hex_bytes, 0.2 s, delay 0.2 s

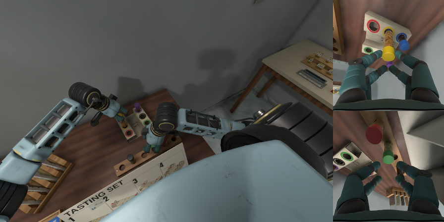R -73 561 199, -34 94 -3, 9 0 -100, 33, tips 19 -24 131, 19 25 131, -19 24 131, -19 -25 131. L -209 537 333, 19 94 29, -83 0 55, 22, tips 19 19 131, 19 -19 131, -19 -10 128, -19 8 128. Base. Camera 1472, 0 84 54, 100 0 0

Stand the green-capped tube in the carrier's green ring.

811801835800800800B4180080080080080080080080080080080080082080185D800800800F0D800800800800800800800800800800800800800800800
